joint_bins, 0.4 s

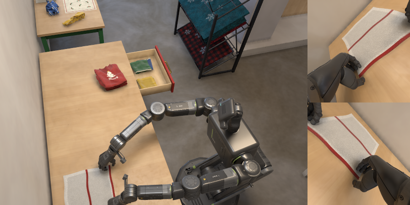R joints 100 16 -98 43 85 -57 23, 733 -155 799, -15 -2 -99, 98 13 -15, 32, tips 15 23 124, 21 70 125, 4 70 125, -13 71 122, -27 73 109. L joints 100 -1 -109 20 102 -55 13, 752 91 799, -15 2 -99, -98 15 15, 32, tips 15 -23 124, 21 -71 125, 4 -71 125, -13 -72 122, -28 -73 109. Torso joints 175. Base. Camera 825 600 2383, -26 -56 -78, -93 35 6

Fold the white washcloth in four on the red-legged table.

130 137 126 149 124 126 141 85 128 128 128 128 128 128 128 128 128 128 128 128 128 128 128 136 145 122 169 120 131 154 87 128 128 128 128 128 129 128 128 128 128 128 128 128 128 128 128 128 128 128
